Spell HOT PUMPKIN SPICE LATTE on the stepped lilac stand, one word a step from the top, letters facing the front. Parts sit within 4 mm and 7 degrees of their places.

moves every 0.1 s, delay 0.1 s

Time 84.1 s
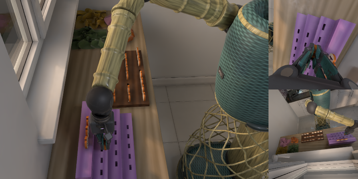C544 R474714404501600501400501493007e507610507

R494509460e505522464
R496513475
R498513488
R499508497
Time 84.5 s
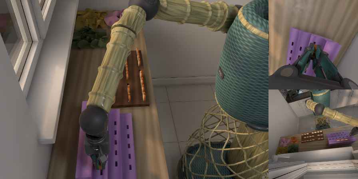C544 R471717384501600501400501493007e509620491

R499504501
R499502501
hold
R500501500
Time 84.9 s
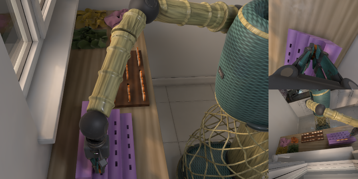C544 R470720383500600500400500493007e509621490

hold
hold
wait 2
R501501500
R501502500
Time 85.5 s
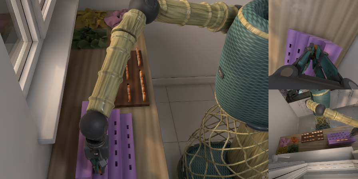C544 R470720383500600500400500493007e509621489

R502503500
R501504500
R501505500
R500505500
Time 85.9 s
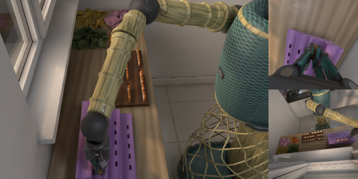C544 R471721383500600500400500493007e509622489

R500504500
R500504500
R501505500
R501505500
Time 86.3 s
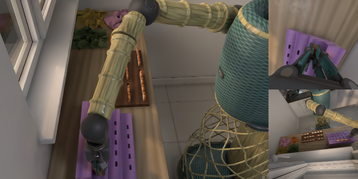C544 R471724383500600500400500493007e509623489

R500505500
R500504500
hold
hold
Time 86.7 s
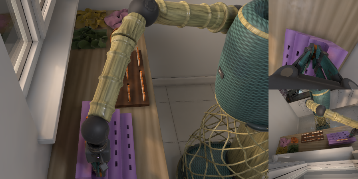C544 R471726383500600500400500493007e509623488

R500500500500500500514
hold
hold
hold
R500498500
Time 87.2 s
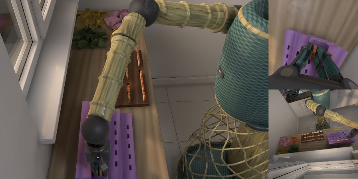C544 R471726383500600500400500493021e509623488

R500489500e499498503
R501480501
R501474508
R502474518500500500509
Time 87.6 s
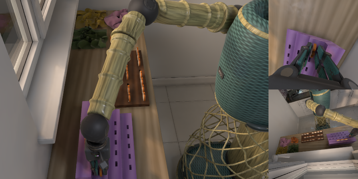C544 R471722383500600500400500493021e509622490

R503481534e495478535
R503490548e493478546
R503498556e493480550
R504501557e495482550
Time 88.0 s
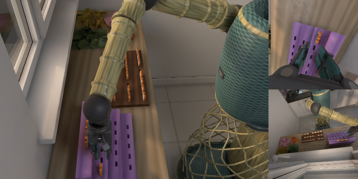C544 R472713396500600500400500493030e508612503

R505503555e496485549
R505504555e498486548
R504504556e500487547
R504504556e502489548
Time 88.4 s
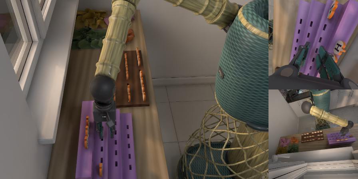C544 R474714420499600500400499493030e507604524

R505504555e503491547
R505504555e505491547
R504503555e506492547
R504503556e507495548
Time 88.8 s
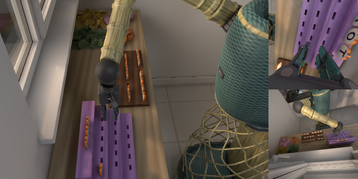C544 R476716444499600499400499493030e508600545

R504503555e509495547
R504504555e511497547
R504504554e513498547
R505503555e515499547
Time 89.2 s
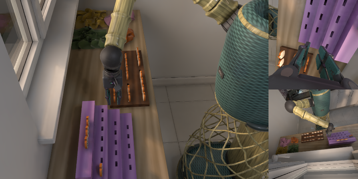C544 R478718469500600500400500493030e513598566

R505503555e516499547
R504503555e518501547
R504504554e519503546
R504504554e521505546
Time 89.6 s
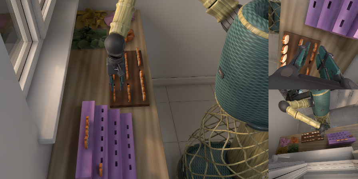C544 R480719493500600500400499493030e520598587

R504503554e524505546
R505503555e526507546
R504503555e527508545
R504504555e529510544
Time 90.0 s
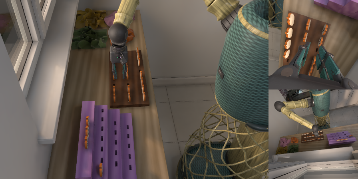C544 R483721516500600500400499493030e531600608

R504503554500499499500e531512543
R504503554e532514542
R504503554501500500500e534515540
R504504554e535518538
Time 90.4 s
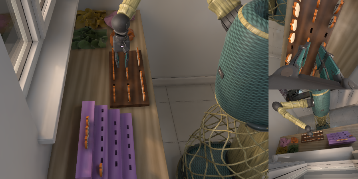C544 R485722540500600499400500492030e545606627

R504504554e536520537
R503505554e536522535
R503509552e534523531
R503512546e530522526
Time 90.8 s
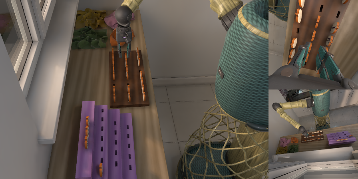C544 R487725564500600499400500492030e561615644

R502514532e518517516
R500514518e507511508
R499510507
R499504501
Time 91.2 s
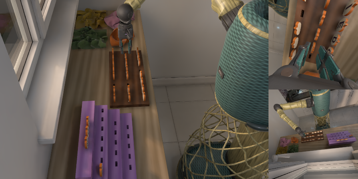C544 R488731579500600499400500492030e570624652

hold
hold
hold
hold
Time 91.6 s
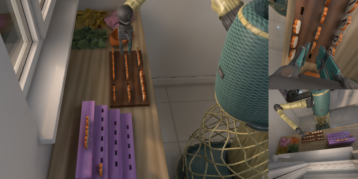C544 R488732579500600500400500492030e570624652

hold
hold
R500499499
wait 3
R501508499
R501517500
R500521500
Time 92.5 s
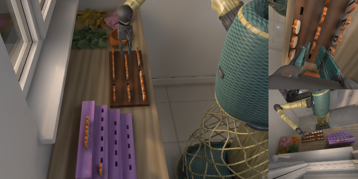C544 R488733579500600500400500492030e569624651

R500521500
R501516500e495505499
R501509500e498506501
R501503500
